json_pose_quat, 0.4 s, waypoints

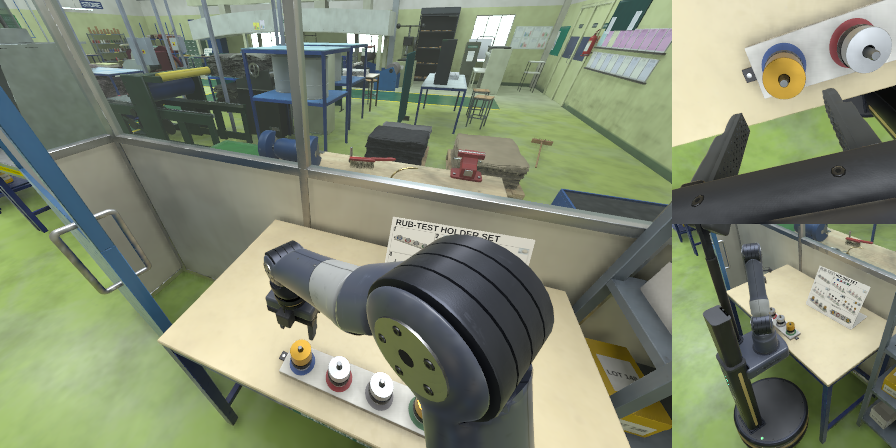R 291 393 187, -1 0 -100, -1 -100 0, 67. Base. Camera 21 187 753, 74 29 -61, 37 -93 0
{"arm": {"position": [0.291, 0.393, 0.187], "rotation": [0.001, 1.000, -0.003, -0.003], "gripper": 0.067}, "base": [0.000, 0.000, 0.000]}

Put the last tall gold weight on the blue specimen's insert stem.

{"arm": {"position": [0.291, 0.393, 0.198], "rotation": [0.002, 1.000, -0.003, -0.004]}}
